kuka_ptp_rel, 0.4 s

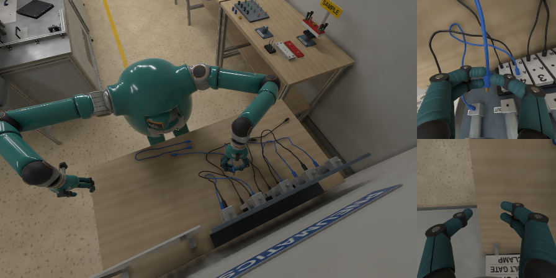R joints -16 104 46 116 108 -94 -58, 345 -421 176, 1 0 -100, 0 100 0, 50, tips 0 -34 146, 12 33 147, -12 33 147. L joints 94 76 -57 113 90 -81 -57, 512 196 184, 32 -17 -93, 47 88 0, 6, tips 0 13 129, 12 -8 130, -12 -10 131. Torso joints 446. Base. Camera 708 -23 974, -42 20 -88, 40 92 2

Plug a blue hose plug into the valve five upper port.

R: PTP_REL {A1 0.04, A2 -0.12, A3 0.10, A4 0.15, A5 -0.03, A6 -0.12, A7 0.11}
R: GRIP(50.4)
L: PTP_REL {A1 0.05, A2 -12.63, A3 -6.20, A4 -17.60, A5 -4.73, A6 -5.22, A7 11.81}
L: GRIP(0.0)
